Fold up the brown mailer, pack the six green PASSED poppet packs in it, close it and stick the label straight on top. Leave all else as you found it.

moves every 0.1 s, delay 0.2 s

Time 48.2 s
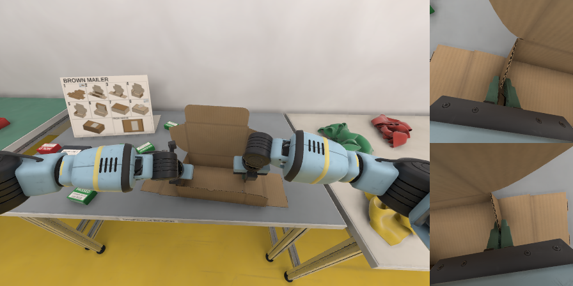C542 R528620335501596528600501496002e597563287 L468624342507585553599500488004e395557286 E500542

hold
hold
R489497508514505498540
R477492514526507497540
R474493510519505499540e480502508
R479497505506502501529
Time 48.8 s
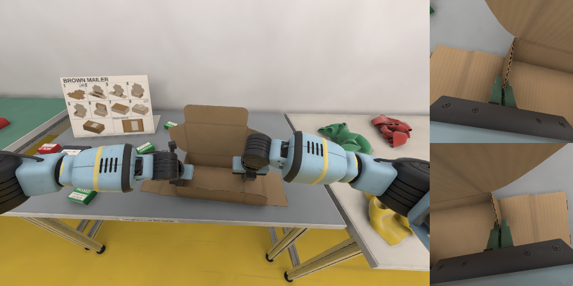C542 R525620337504592540600499492014e593564289 L467624342506585553599500489003e395557286 E500542

R481499506499500501500
R481500509496499500500
R482500512
R485500515499500500500
R490501520496500501500
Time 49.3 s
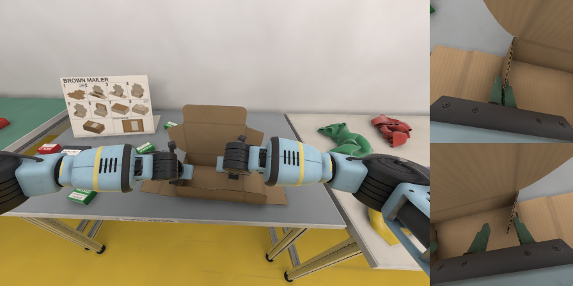C542 R514618342505588546599500489051e583564292 L467624342506584553599500489003e395557286 E500542

R494500519494500501500
R499497500498500501500 L499505500501501500500
R504491479504500500500e514495498
R504478473e515489499
R503466475e512485500
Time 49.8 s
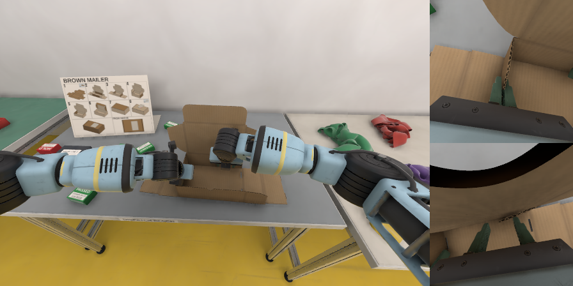C542 R510617346504590543599500489050e580563293 L467624342506584553599500490003e395557286 E500542

R513476470496500502500e524491495
R527492464492499505500e539499487
R535501461489499507500e547503480
R535501461489499507500
R535501460489499506500
